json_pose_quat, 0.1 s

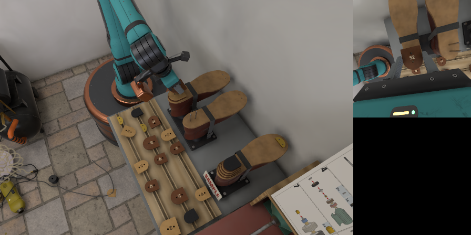R 540 -12 997, 7 40 -92, 98 -19 0, 52. Camera 982 -348 1707, -40 31 -86, 61 79 0
{"arm": {"position": [0.540, -0.012, 0.997], "rotation": [0.132, -0.755, -0.623, -0.157], "gripper": 0.052}}

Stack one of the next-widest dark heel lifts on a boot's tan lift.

{"arm": {"position": [0.540, -0.013, 0.993], "rotation": [0.134, -0.754, -0.623, -0.161], "gripper": 0.042}}
